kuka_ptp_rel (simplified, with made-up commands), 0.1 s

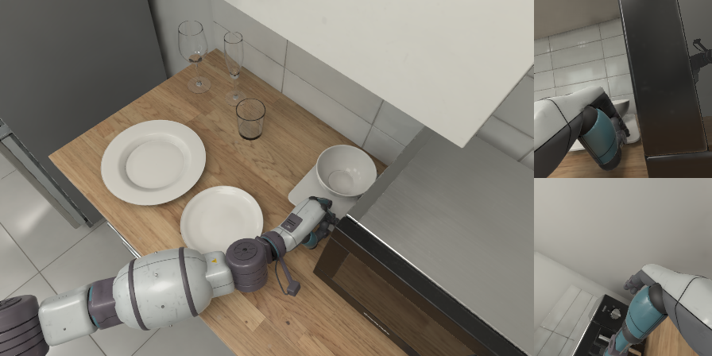R joints -2 14 19 128 5 -35 106, 597 -423 239, 93 38 2, 38 -92 -6, 119, tips 21 -14 152, 30 130 154, 6 130 155. L joints 46 13 -43 67 -32 -28 91, 939 19 29, 66 -31 -68, -75 -25 -61, 0, tips 29 -54 100, 26 -60 154, 9 -54 93. Torso joints 569. Camera 532 -90 835, 41 33 -85, 67 -74 4

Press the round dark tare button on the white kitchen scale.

R: PTP_REL {A1 -0.13, A2 -0.01, A3 0.06, A4 0.11, A5 0.03, A6 0.03, A7 0.01}
L: PTP_REL {A1 0.26, A2 1.35, A3 -0.46, A4 2.81, A5 2.84, A6 -1.82, A7 -1.89}
